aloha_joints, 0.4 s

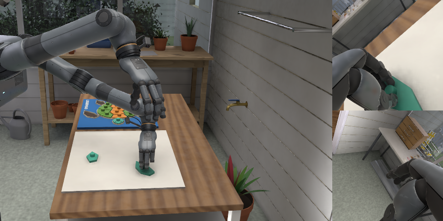R joints 92 60 -57 38 -123 85 -141, 739 -431 1230, 0 0 -100, 69 -72 0, 96, tips 17 -13 122, 29 106 123, 6 107 125, -18 107 121. L joints 61 10 -43 43 77 -62 -54, 679 -31 834, 0 0 -100, -17 99 0, 13, tips 17 -30 123, 25 -60 125, 6 -59 124, -13 -40 65. Torso joints 678. Base. Camera 871 -1325 1560, -8 93 -35, 99 10 4
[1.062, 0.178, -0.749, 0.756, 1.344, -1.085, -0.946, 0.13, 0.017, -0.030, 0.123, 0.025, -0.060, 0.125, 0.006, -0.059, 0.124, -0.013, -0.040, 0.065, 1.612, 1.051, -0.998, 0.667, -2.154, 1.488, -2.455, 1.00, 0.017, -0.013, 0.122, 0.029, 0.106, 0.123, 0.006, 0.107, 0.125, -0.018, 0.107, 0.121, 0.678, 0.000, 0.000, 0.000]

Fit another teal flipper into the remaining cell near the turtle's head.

[1.054, 0.226, -0.739, 0.869, 1.326, -1.132, -0.871, 0.00, 0.018, -0.043, 0.120, 0.024, -0.051, 0.122, 0.006, -0.055, 0.123, -0.013, -0.040, 0.061, 1.613, 1.050, -0.998, 0.665, -2.154, 1.488, -2.456, 1.00, 0.017, -0.013, 0.122, 0.029, 0.106, 0.124, 0.006, 0.107, 0.125, -0.018, 0.107, 0.121, 0.678, 0.000, 0.000, 0.000]
